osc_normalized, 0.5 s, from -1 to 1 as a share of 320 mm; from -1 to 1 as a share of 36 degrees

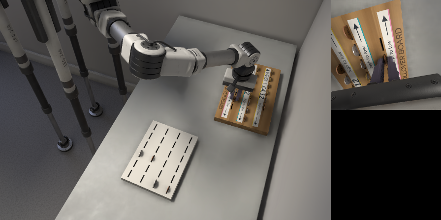R 749 97 38, 0 1 -100, -98 -18 0, 11. Base. Camera 897 -682 978, -30 51 -81, 86 51 0

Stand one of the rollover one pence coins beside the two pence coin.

[-0.001, -0.005, 0.044, 0.000, 0.000, 0.000, 0.71, 0.000, 0.000, 0.000]
